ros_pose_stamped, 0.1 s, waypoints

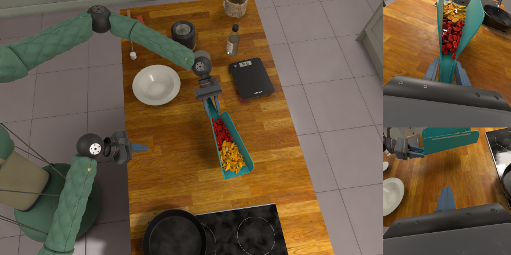R 687 318 195, 59 50 -64, 64 -76 0, 0. L 848 619 78, 55 -64 -53, -75 -66 1, 37. Camera 1035 34 1240, -19 38 -91, 91 41 -2
right_pose: {position: {x: 0.6870, y: 0.3180, z: 0.1951}, orientation: {x: -0.851, y: -0.310, z: -0.398, w: 0.146}}
right_gripper: {position: 0.0000}
left_pose: {position: {x: 0.8484, y: 0.6195, z: 0.0783}, orientation: {x: 0.798, y: -0.359, z: 0.438, w: 0.204}}
left_gripper: {position: 0.0370}

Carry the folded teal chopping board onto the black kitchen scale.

right_pose: {position: {x: 0.6879, y: 0.3185, z: 0.1941}, orientation: {x: -0.853, y: -0.311, z: -0.393, w: 0.144}}
left_pose: {position: {x: 0.8442, y: 0.6407, z: 0.0795}, orientation: {x: 0.821, y: -0.294, z: 0.459, w: 0.172}}
left_gripper: {position: 0.0282}
